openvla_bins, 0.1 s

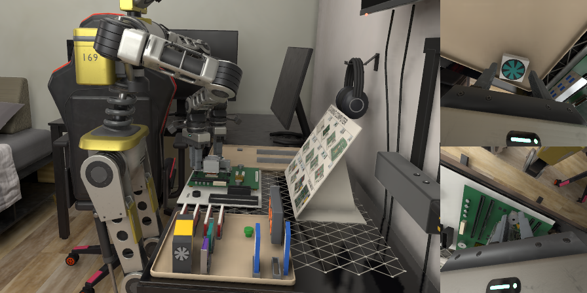R -84 63 1410, -2 97 25, -56 -22 80, 21. L -10 32 1621, -2 97 24, 17 24 -95, 67. Base. Camera 1228, 2 -97 -25

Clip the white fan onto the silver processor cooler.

128 128 128 127 167 138 1 128 131 129 129 128 128 156 128 128 128
